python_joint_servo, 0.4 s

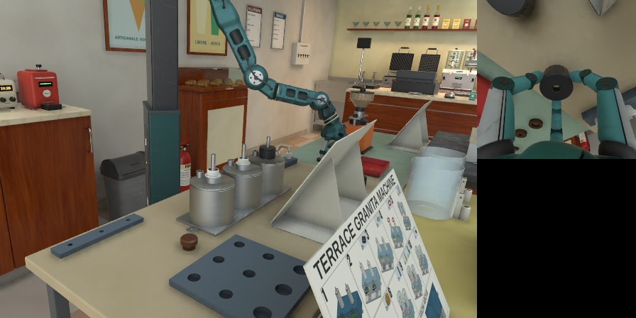R joints 19 21 59 -18 -43 -151, 524 -177 858, 1 0 -100, -78 62 0, 50, tips 0 -33 152, 29 16 152, -29 17 152. Torso joints 839. Base. Camera -272 -1277 1246, 33 90 -29, 94 -33 5
arm.servo_j([0.332, 0.373, 1.026, -0.318, -0.751, -2.638])
arm.gripper.move(0.050)
arm.move_thumb(0.000, -0.033, 0.152)
arm.move_index(0.029, 0.016, 0.152)
arm.move_middle(-0.029, 0.017, 0.152)
torso.move(0.839)
base.move(0.000, 0.000, 0.000)

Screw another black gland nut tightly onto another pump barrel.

arm.servo_j([0.461, 0.239, 1.434, -0.309, -1.040, -2.643])
arm.gripper.move(0.035)
arm.move_thumb(0.000, -0.019, 0.147)
arm.move_index(0.011, 0.006, 0.145)
arm.move_middle(-0.013, 0.007, 0.145)
base.move(0.000, 0.000, -0.001)
